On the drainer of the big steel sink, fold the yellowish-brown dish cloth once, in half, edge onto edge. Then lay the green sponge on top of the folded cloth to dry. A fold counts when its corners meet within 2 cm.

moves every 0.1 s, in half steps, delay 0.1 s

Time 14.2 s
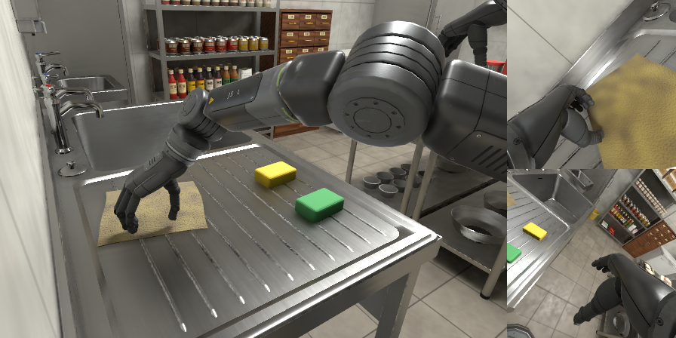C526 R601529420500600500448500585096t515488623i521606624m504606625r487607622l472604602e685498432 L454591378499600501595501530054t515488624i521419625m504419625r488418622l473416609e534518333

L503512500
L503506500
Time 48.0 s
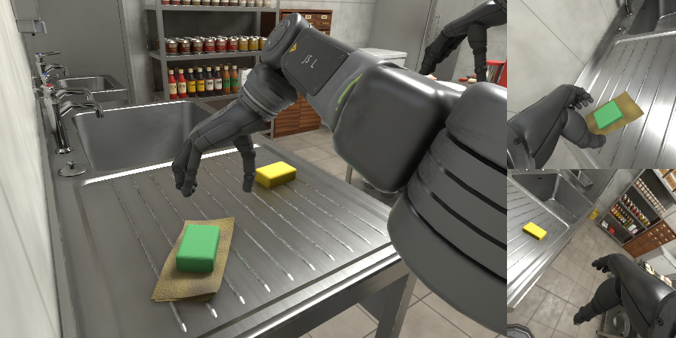C526 R601529420500600500448500585096t515488623i521606624m504606625r487607622l472604602e685498432 L489560361500600500600500495070t515496624i521411625m504411625r487410622l473411609e533520282

L526476498
L510488499
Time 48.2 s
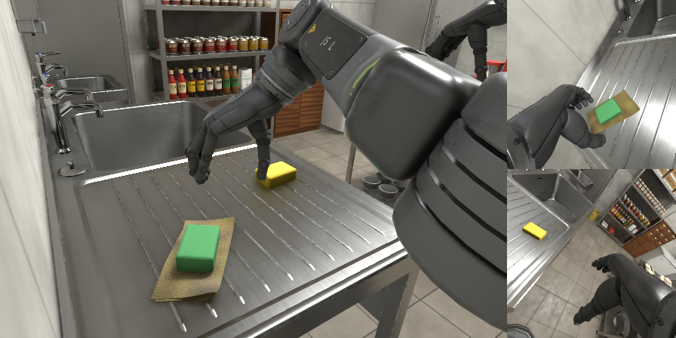C526 R601529420500600500448500585096t515488623i521606624m504606625r487607622l472604602e685498432 L494556360500600500600500494070t515496624i521411625m504411625r487410622l473411609e533520282

hold
hold
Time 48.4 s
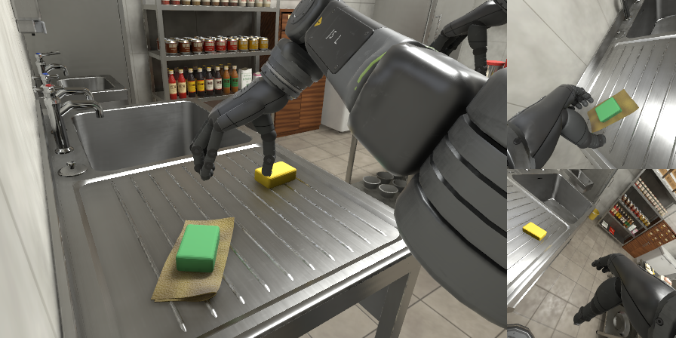C526 R601529420500600500448500585096t515488623i521606624m504606625r487607622l472604602e685498432 L495554360500600500600500495070t515496624i521411625m504411625r487410622l473411609e533520282

hold
hold
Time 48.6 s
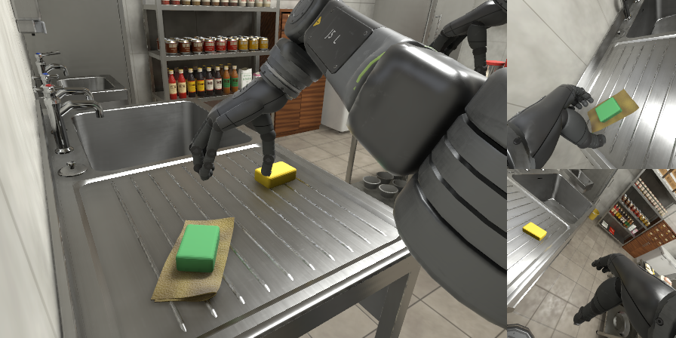C526 R601529420500600500448500585096t515488623i521606624m504606625r487607622l472604602e685498432 L495554360500600500600500494070t515496624i521411625m504411625r487410622l473411609e533520282

hold
L501498501
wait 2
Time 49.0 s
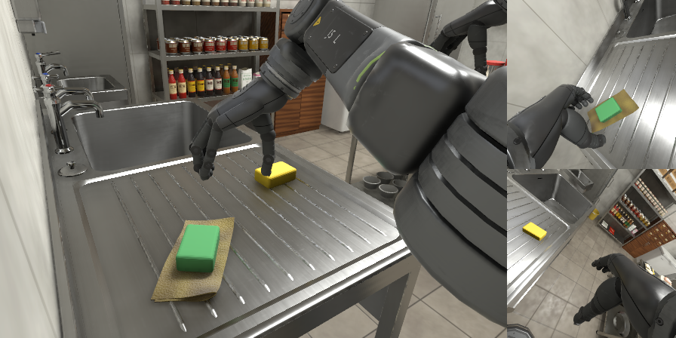C526 R601529420500600500448500585096t515488623i521606624m504606625r487607622l472604602e685498432 L495555360500600500600500494070t515496624i521411625m504411625r487410622l473411609e533520282

hold
hold
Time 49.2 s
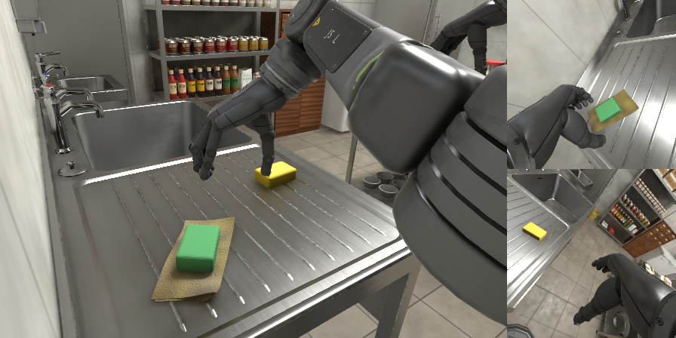C526 R601529420500600500448500585096t515488623i521606624m504606625r487607622l472604602e685498432 L494555360500600500600500494070t515496624i521411625m504411625r487410622l473411609e533519282

hold
hold
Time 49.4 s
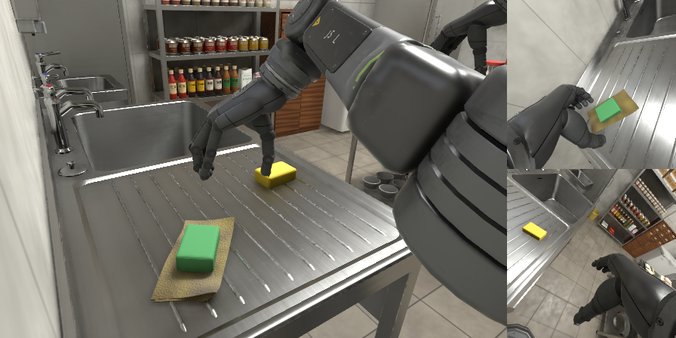C526 R601529420500600500448500585096t515488623i521606624m504606625r487607622l472604602e685498432 L494555360500600500600500494070t515496624i521411625m504411625r487410622l473411609e533519282

hold
hold
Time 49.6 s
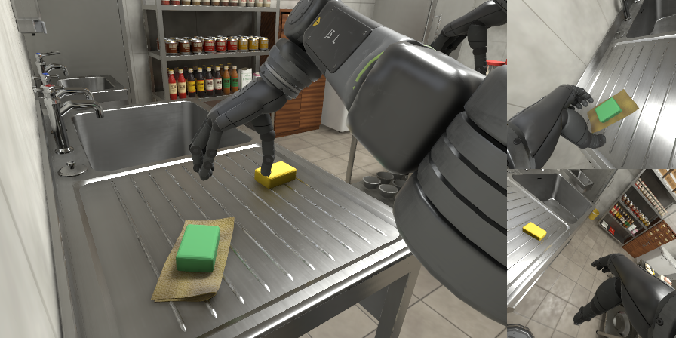C526 R601529420500600500448500585096t515488623i521606624m504606625r487607622l472604602e685498432 L494555360500600500600500494070t515496624i521411625m504411625r487410622l473411609e533519282

hold
hold
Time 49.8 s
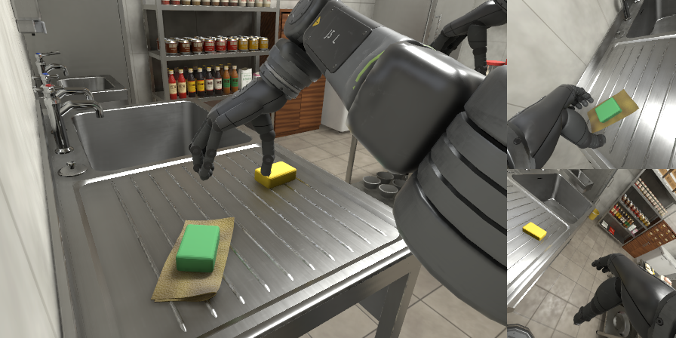C526 R601529420500600500448500585096t515488623i521606624m504606625r487607622l472604602e685498432 L494555360500600500600500494070t515496624i521411625m504411625r487410622l473411609e533519282

done
